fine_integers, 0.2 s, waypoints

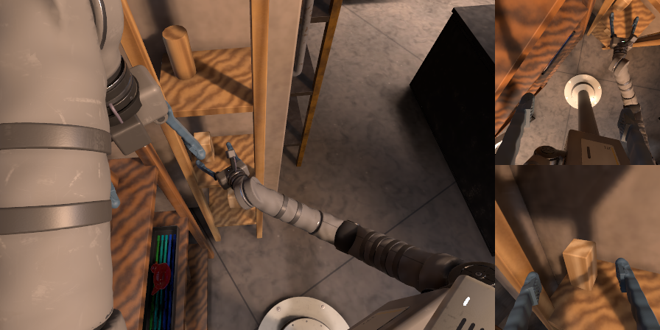R 749 37 966, 92 9 -38, 10 -99 2, 111. L 449 200 1469, 0 0 -100, 9 -100 0, 124. Camera 197 167 1838, 46 -21 -86, -47 -88 -4
74853,3716,96602,-25740,-1453,-17235,11128,44868,20043,146945,-31381,-1450,-14,12400

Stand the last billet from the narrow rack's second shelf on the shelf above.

78557,3064,93798,-25535,-1451,-17157,11128,44861,20058,146938,-31387,-1450,-2,12400
